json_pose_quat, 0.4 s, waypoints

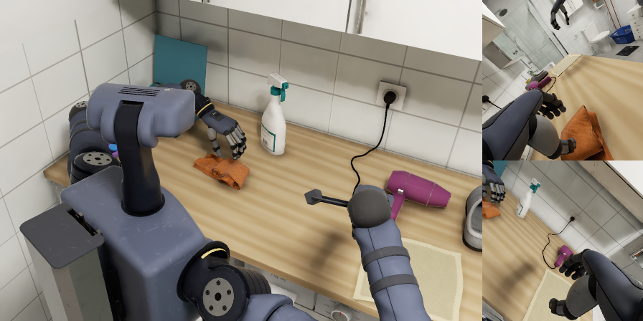R 415 -249 234, 21 10 -97, 87 43 23, 50, tips 15 14 124, 21 79 125, 4 79 125, -12 80 121, -28 81 110. L 520 274 82, 3 -30 -95, -16 94 -30, 51, tips 15 -14 125, 21 -80 125, 4 -79 125, -12 -80 122, -27 -81 110. Base. Camera -316 -625 980, 56 57 -60, 71 -70 1
{"right": {"position": [0.415, -0.249, 0.234], "rotation": [0.062, 0.526, 0.842, 0.100], "gripper": 0.050, "thumb": [0.015, 0.014, 0.124], "index": [0.021, 0.079, 0.125], "middle": [0.004, 0.079, 0.125], "ring": [-0.012, 0.080, 0.121], "little": [-0.028, 0.081, 0.110]}, "left": {"position": [0.520, 0.274, 0.082], "rotation": [0.001, -0.080, 0.985, -0.154], "gripper": 0.051, "thumb": [0.015, -0.014, 0.125], "index": [0.021, -0.080, 0.125], "middle": [0.004, -0.079, 0.125], "ring": [-0.012, -0.080, 0.122], "little": [-0.027, -0.081, 0.110]}, "base": [0.000, 0.000, 0.000]}

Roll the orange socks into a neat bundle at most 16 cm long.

{"right": {"thumb": [0.015, 0.015, 0.124]}, "left": {"position": [0.521, 0.222, 0.079], "rotation": [-0.001, -0.278, 0.961, -0.006], "index": [0.021, -0.079, 0.126], "middle": [0.004, -0.079, 0.126], "little": [-0.027, -0.082, 0.110]}}
